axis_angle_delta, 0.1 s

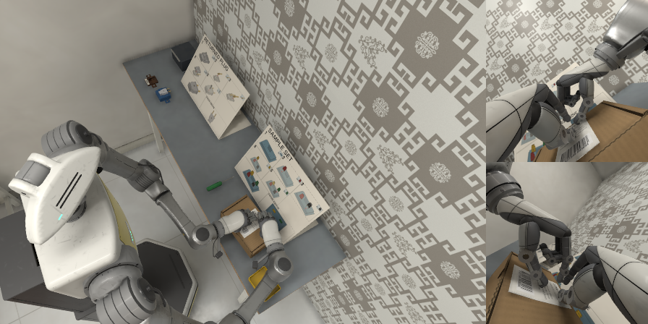R 581 -106 103, 20 65 -73, 22 70 68, 3, tips 16 38 134, 17 66 136, 6 47 80, -11 44 72. L 544 -101 104, 67 -1 -74, -74 1 -67, 5, tips 16 -36 134, 17 -68 136, 7 -47 80, -11 -44 71. Base. Camera 217 -390 1386, 29 37 -88, 87 -48 8

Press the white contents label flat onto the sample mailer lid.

right position: 0.0 0.0 -0.9; rotation: -0.96 0.11 -0.26 0.3; gripper: 3.4; thumb: -0.5 -3.2 0.2; index: 0.0 0.0 0.0; middle: 0.0 0.0 0.0; ring: 0.0 0.0 0.0
left position: -0.3 -0.1 -0.5; rotation: 0.08 0.78 0.62 0.1; gripper: 0.8; thumb: 0.0 0.2 0.1; index: 0.0 -0.1 -0.1; middle: 0.0 0.0 0.0; ring: 0.0 0.1 -0.1
base: 0.0 0.0 0.0
